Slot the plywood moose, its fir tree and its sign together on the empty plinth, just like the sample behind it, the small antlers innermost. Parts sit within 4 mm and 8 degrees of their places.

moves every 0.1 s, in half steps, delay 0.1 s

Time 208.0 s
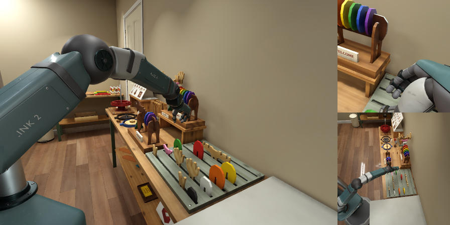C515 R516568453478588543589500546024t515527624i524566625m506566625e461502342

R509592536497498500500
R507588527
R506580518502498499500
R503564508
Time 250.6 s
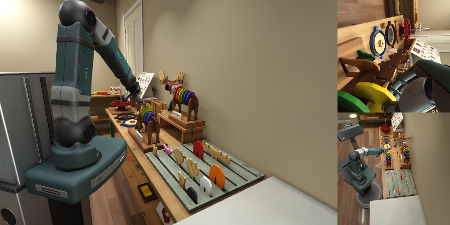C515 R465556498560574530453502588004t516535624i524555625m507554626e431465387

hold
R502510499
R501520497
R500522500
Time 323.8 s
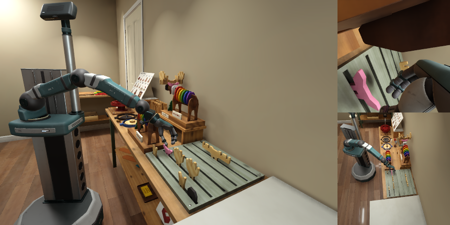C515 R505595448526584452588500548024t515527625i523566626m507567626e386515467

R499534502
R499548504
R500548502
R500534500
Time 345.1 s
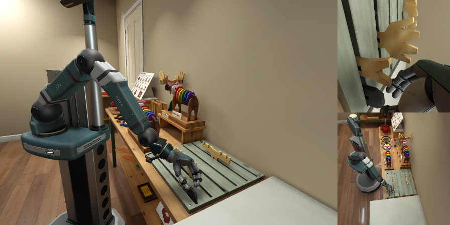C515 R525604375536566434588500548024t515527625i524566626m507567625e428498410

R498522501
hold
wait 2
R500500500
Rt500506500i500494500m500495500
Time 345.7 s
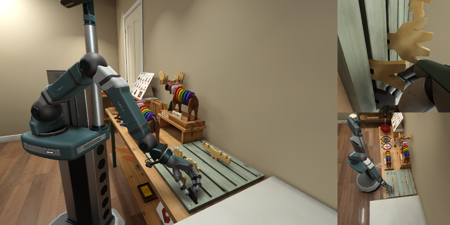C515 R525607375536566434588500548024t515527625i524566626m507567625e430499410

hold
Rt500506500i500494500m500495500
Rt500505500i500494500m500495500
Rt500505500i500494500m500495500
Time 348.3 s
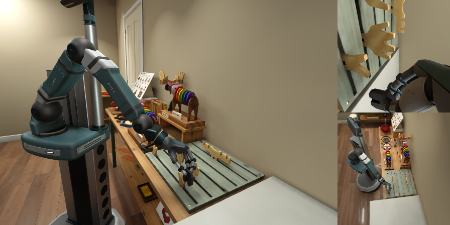C515 R517583376535566433589500546004t514537624i524556626m506557625e413481414

R443420499500504500500
R443418499500504500500
R442418497500504500500
R443418496500504500500
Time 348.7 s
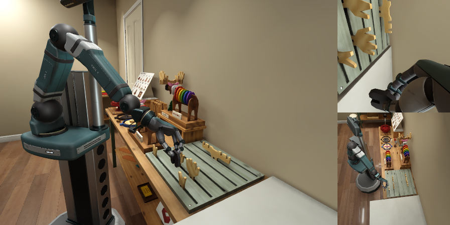C515 R505565376533566432590500544004t514537624i524556626m506557625e395471419

R443420496501504502500
R443420499501504502500
R443418499500504500500
R443420496500504500500
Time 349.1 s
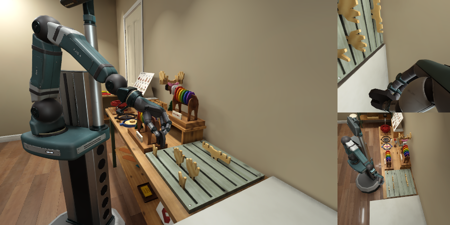C515 R492547376531566432591500542004t514537624i524556626m506557625e377465425

R451432496500504500500
R462444498500504500500
R478468496
hold
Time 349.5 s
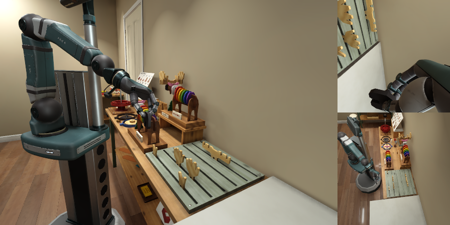C515 R483533376530566431592499539004t514537624i524556626m506557625e365464429

R500500497
hold
hold
B500500503
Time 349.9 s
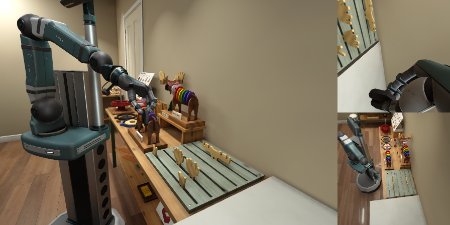C515 R482533375529566431592500539004t514537624i524556626m506557625e365464429

B501500509
B502500515
B502500520
B503500526
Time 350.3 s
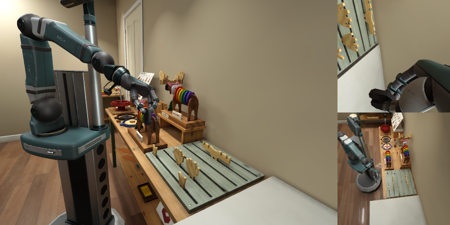C515 R485533379532566432590500543004t514537624i524556626m506557625e365464428

B503500532
B504500537
R501500502 B504500542
B504500548
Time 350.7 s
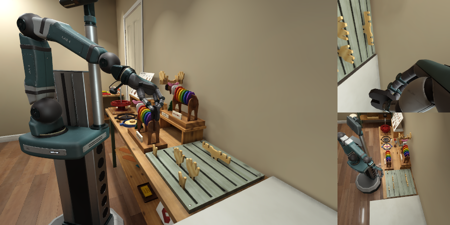C515 R491533392540566436585500553004t514537624i524556626m506557625e367464426

B504500552
B505500558
B506500562
B506501566
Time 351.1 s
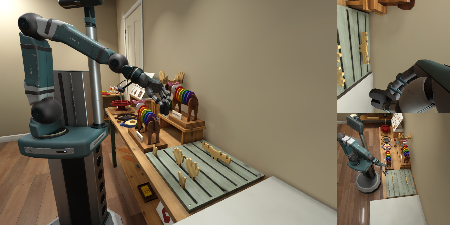C515 R498533412551566444574500567004t514537624i524556626m506557625e369464424

B506501569
B506501572
B507501575
B507501577
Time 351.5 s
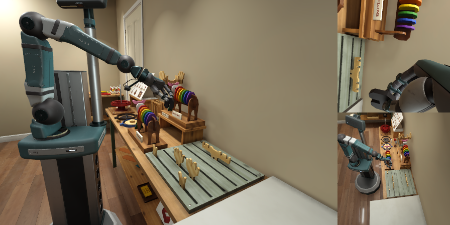C515 R501533438562566457558500582004t514537624i524556626m506557625e373464422

B507501580
R498500502 B507501582
B507501583
B507501583
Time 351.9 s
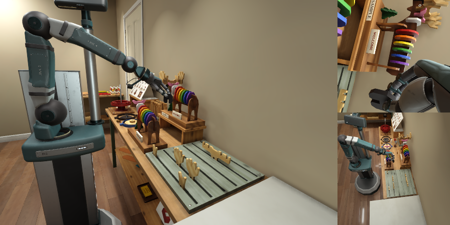C515 R498533468570566474535500594004t514537624i524556626m506557625e378464420

B508501584
B508501584
B507501583
B507502583
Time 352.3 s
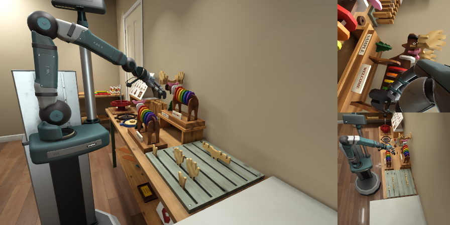C515 R487533497575566492510500599004t514537624i524556626m506557625e383464420

B507502582
B507502579
B506502575
B506502574
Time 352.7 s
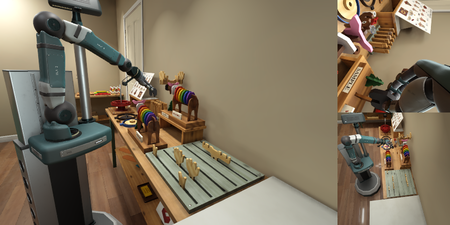C515 R470533520575566511486500599004t514537624i524556626m506557625e388464421

B506502572
B506502568
B506502564
B505502559
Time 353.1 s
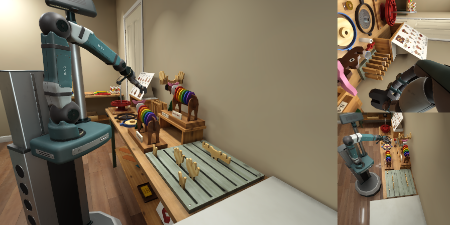C515 R450533537571566526465500594004t514537624i524556626m506557625e391464422

R500498500 B504502554
B504502551
R500500500 B504502546
B503502540
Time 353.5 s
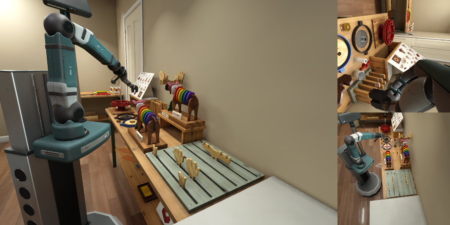C515 R434533547566566537451500587004t514537624i524556626m506557625e394464424

B503502534
B502502530
B501502523
B501502518
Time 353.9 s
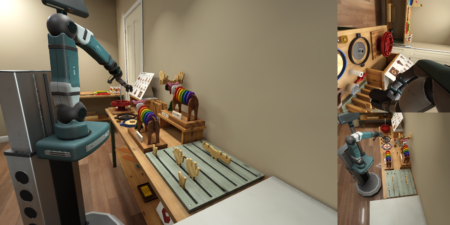C515 R425533551562566543444500583004t514537624i524556626m506557625e395464425

R502500499 B500502513
hold
hold
R524512495501506502500 B500500500
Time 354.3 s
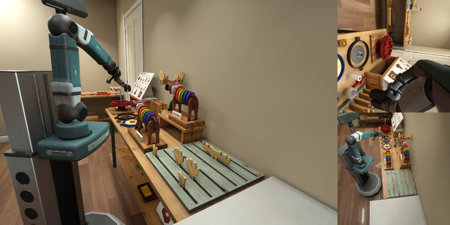C515 R423533552561566544442500582004t514537624i524556626m506557625e396464426

R549528488503514503500
R563544485504516505500
R563552485503518503500
R545556488503512501500
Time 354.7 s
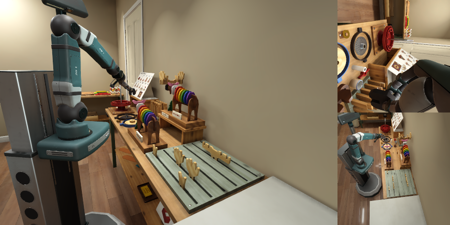C515 R435542549564566538452496588004t514537624i524556626m506557625e397464429

R526552494503506501500
R511530495
hold
R502498499500500500500
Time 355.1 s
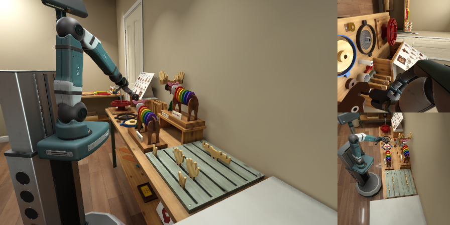C515 R438549548565566537455495589004t514537624i524556626m506557625e398465433

hold
R500500500
R500504500
R500508500
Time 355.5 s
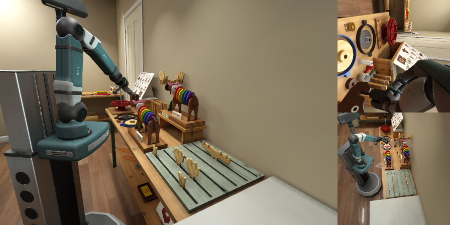C515 R438549548565566537455495589004t514537624i524556626m506557625e398465433

R500512500
R500512500
R500514500
R500516500
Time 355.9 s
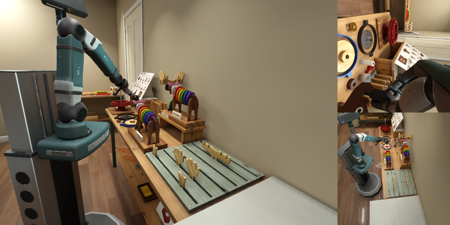C515 R438552548565566537455495589004t514537624i524556626m506557625e399465435

R499520498
R499524498
R500520500
R500514500
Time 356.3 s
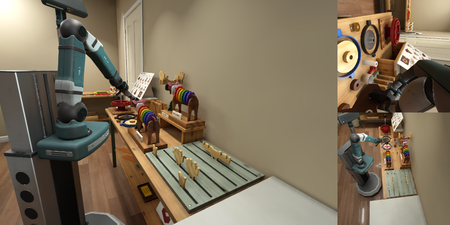C515 R438557548565566537455495589004t514537624i524556626m506557625e400465438

hold
hold
hold
Rt501506498i499497499m500497499
Rt501500500i500500501m500499500
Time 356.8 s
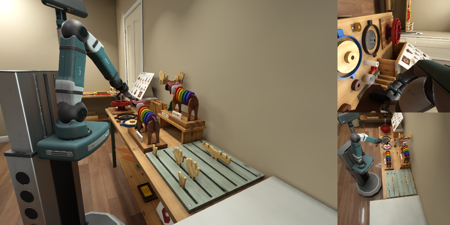C515 R438558548565566537455495589005t514537624i524556626m506557625e400465438

Rt500498500i500502500m500502500
Rt500496500i500504500m500504500
Rt500496500i500505499m500505500
Rm500503500
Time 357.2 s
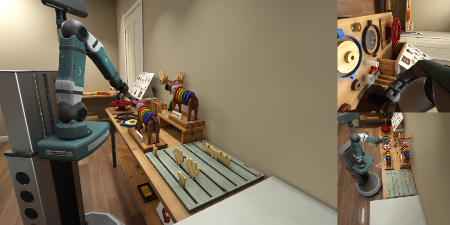C515 R438557548565566537455495589012t515533625i524560626m506561625e400465438

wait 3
R500500500
hold
hold
R500486500t500496500i500504500m500505500
R503464501
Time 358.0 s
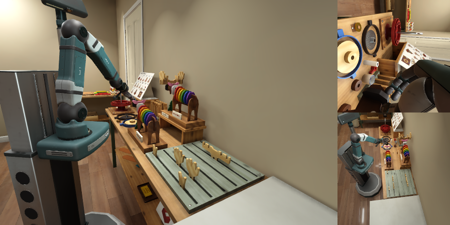C515 R438557548565566537455495589016t515531625i524562626m506562625e400465438

R523458508499506503500
R555468518495514509500m500501500
R581488527493522514500
R594508528494524516500
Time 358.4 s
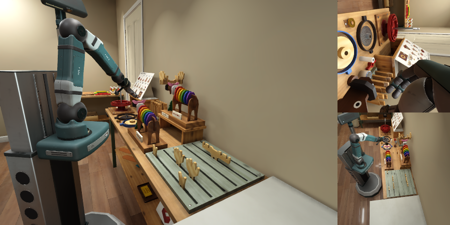C515 R446550551565570531461495592023t515528625i524566626m506567625e401466440

R597524516494526516500
R595532495494528518500
R591532473494530518500
R582532457494530518500
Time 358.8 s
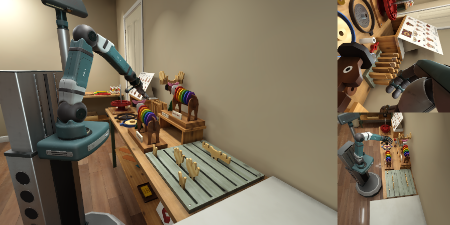C515 R466556552559579514482497598023t515528625i524566626m506567625e409469449

R571530451494528518500
R557526450495524515500
R540518462496518510500
R520508481
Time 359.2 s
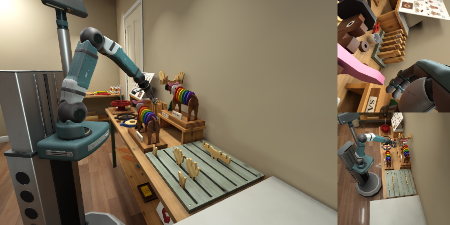C515 R479562542550587500501499600023t515528625i524566626m506567625e414470450

hold
hold
hold
hold
hold
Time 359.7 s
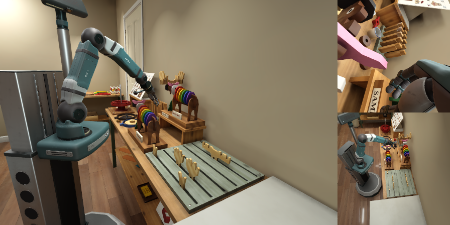C515 R481563540549587498503500600023t515528625i524566626m506567625e414470450

B500500496
B500500489
B500500480
R501500497 B500500471
B500500464
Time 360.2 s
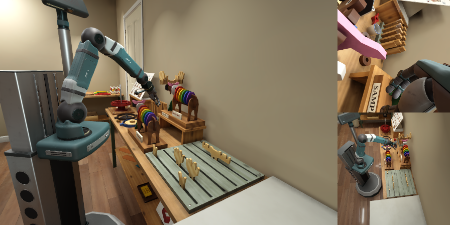C515 R486563536549587496507500600023t515528625i524566626m506567625e415470448

B500500457
B500500451
B500500444
R502500499 B500500438
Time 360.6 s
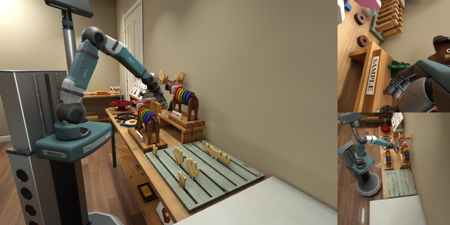C515 R500563520548587489521500598023t515528625i524566626m506567625e418470443

B500500434
B500500429
B501500425
B501500422
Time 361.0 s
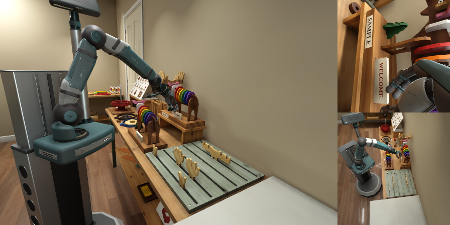C515 R517563493545587480541500591023t515528625i524566626m506567625e421470434

R500500497 B500500420
B500500418
B500500417
B501500418
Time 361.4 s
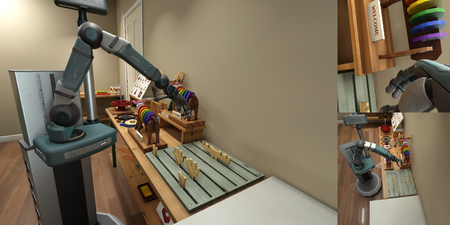C515 R530563458539587469562500578023t515528625i524566626m506567625e422470424

B501500418
B500500421
B500500423
B500500427
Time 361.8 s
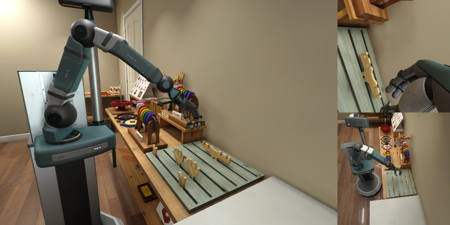C515 R533563420530587461579500561023t515528625i524566626m506567625e420470414

B500500432
B500500436
B501500442
R500500500 B501500448
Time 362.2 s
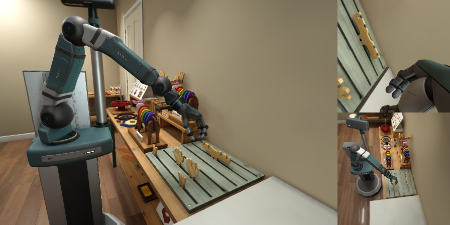C515 R529563389521587455590500543023t515528625i524566626m506567625e417470406

B500500454
B500500461
R500498502 B500500469
B500500476
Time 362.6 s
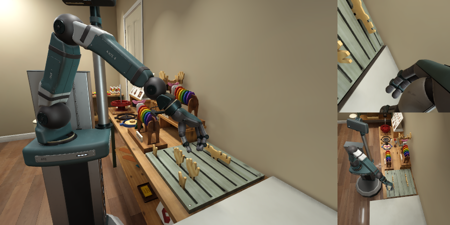C515 R523563370515587453595500531023t515528625i524566626m506567625e415470402

B500500484
R500500502 B500500493
B496500504
B485500517
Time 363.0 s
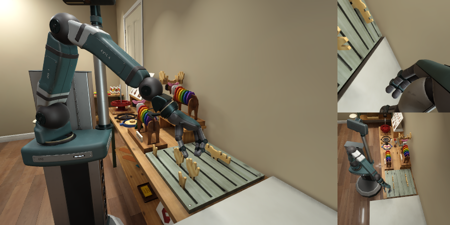C515 R521563364513587453596500527023t515528625i524566626m506567625e414470402

B472500532
R498496506 B459499547
R498498504 B449497559
B442497565
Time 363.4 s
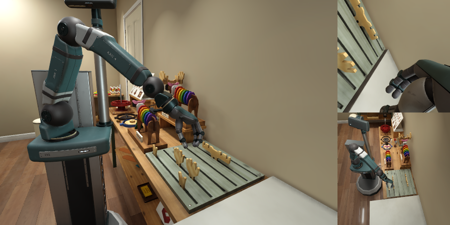C515 R523563392518587455593500537023t515528625i524566626m506567625e412470422

R498498504 B440496566
B440496567
B442496564
B447497557
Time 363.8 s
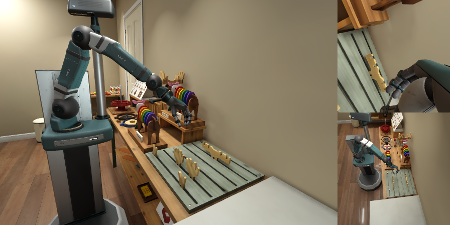C515 R518563447527587459584500555023t515528625i524566626m506567625e404470453

B456497548
R501500496 B468498535
B481499519
hold
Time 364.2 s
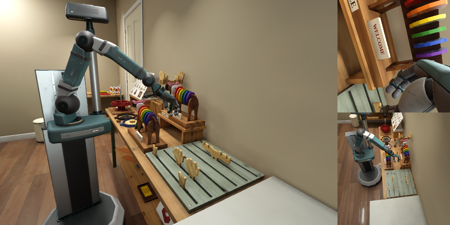C515 R509563482532587463575500566023t515528625i524566626m506567625e397470470

R501500496
hold
hold
hold
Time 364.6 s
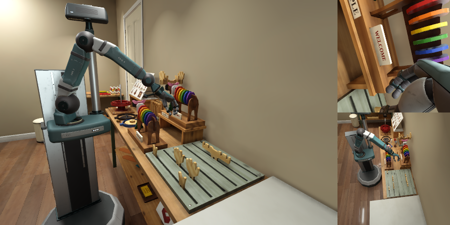C515 R509563482532587463575500566023t515528625i524566626m506567625e397470470

hold
R523508485500504500500
R545518470500506500500
R565528458500508500500
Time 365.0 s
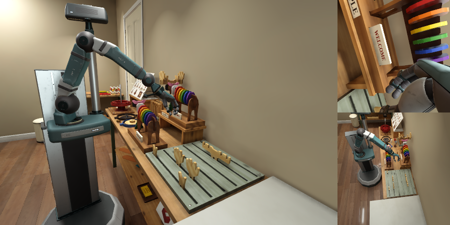C515 R512564480532587462577500564023t515528625i524566626m506567625e401472470

R574530451500510500500
R580530446501510498500
R583532443499510497500
R583534443498510499500
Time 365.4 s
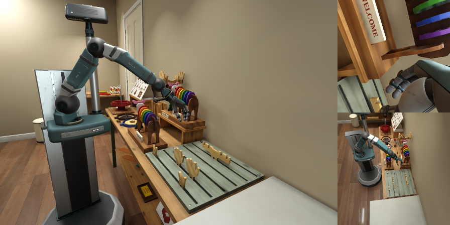C515 R528571470528587460581500558023t515528625i524566626m506567625e416481467

R583534443500510500500
R583532443499508497500
R583532443499508497500
R581532443499508497500
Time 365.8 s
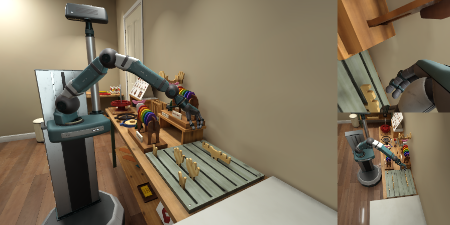C515 R546578457525587458585501553023t515528625i524566626m506567625e431496463

R580532446499508497500
R571528452499506497500
R560522460499504497500
R534512476
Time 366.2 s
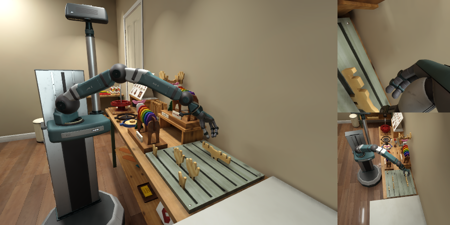C515 R562585446524587456588501548023t515528625i524566626m506567625e443514459

hold
R500498500500500500500
hold
hold
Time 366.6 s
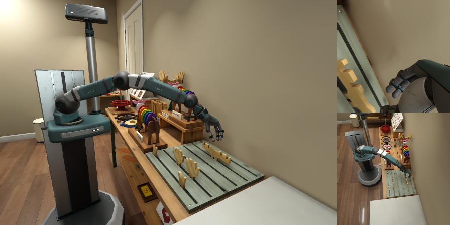C515 R565585444523587456588501548023t515528625i524566626m506567625e444517459

R498522499
R498544499
R501560498
R501562498
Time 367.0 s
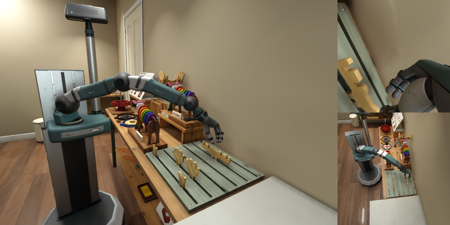C515 R565592444523587456588501548023t515528625i524566626m506567625e445520458

R500552500
R500540500
R500522500
hold
